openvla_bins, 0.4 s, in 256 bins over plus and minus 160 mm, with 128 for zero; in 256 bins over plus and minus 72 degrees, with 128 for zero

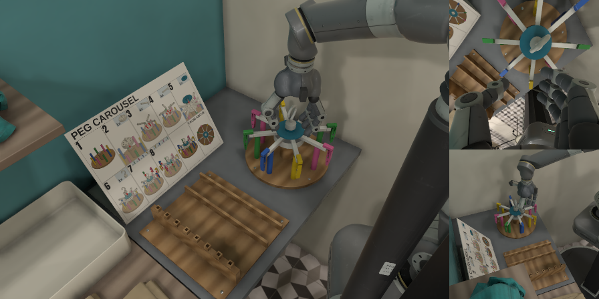R 177 -71 956, 1 70 71, 100 -6 5, 60, tips 0 -42 176, 30 41 178, 0 41 179, -30 40 178. Base. Camera 847, -4 -70 -71

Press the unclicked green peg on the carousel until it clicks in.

64 165 96 128 129 127 101 128 128 128 128 128 128 128 128 128 128 128 128 128 128 128
